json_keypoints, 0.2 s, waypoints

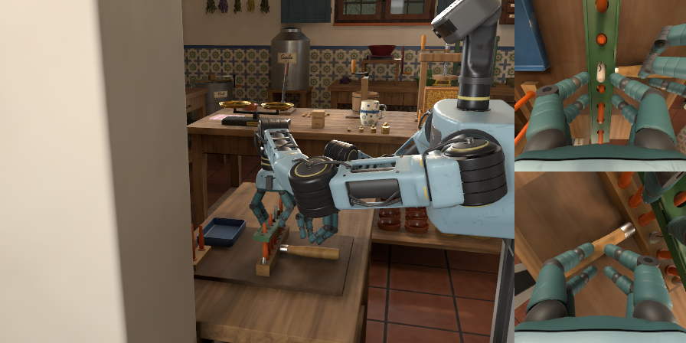R 391 -80 59, 26 34 -90, 86 -50 6, 12, tips 20 -15 130, 19 13 129, -19 13 129, -19 -12 130. L 488 -62 106, 0 0 -100, -100 -1 0, 24, tips 19 19 128, 19 -21 131, -19 -22 131, -19 24 131. Base. Camera 209 1132 579, 25 -93 -27, -97 -26 -1
{"right": {"points": [359.4, -121.5, 167.3, 377.0, -72.2, 58.1, 404.7, -88.4, 60.0], "thumb": [19.9, -15.4, 129.9], "index": [18.6, 12.9, 129.1], "middle": [-18.6, 12.8, 129.5], "ring": [-18.6, -12.4, 129.8]}, "left": {"points": [487.9, -61.7, 226.4, 465.6, -62.1, 106.4, 509.8, -61.8, 106.3], "thumb": [18.6, 19.2, 128.2], "index": [18.6, -21.2, 130.6], "middle": [-18.6, -22.1, 130.8], "ring": [-18.6, 24.2, 131.1]}, "base": [0.0, 0.0, 0.000]}

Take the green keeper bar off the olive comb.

{"right": {"points": [347.1, -145.9, 212.4, 351.6, -89.8, 103.3, 397.8, -112.2, 105.8], "thumb": [18.1, -23.8, 131.1], "index": [18.6, 23.5, 130.8], "middle": [-18.6, 23.8, 130.5], "ring": [-18.6, -24.2, 131.1]}, "left": {"points": [484.8, -60.1, 268.8, 471.2, -59.9, 148.7, 500.6, -59.8, 148.9], "thumb": [18.6, -9.8, 113.2], "index": [18.6, 24.7, 97.3], "middle": [-18.6, 24.9, 97.8], "ring": [-18.6, -24.8, 97.2]}}
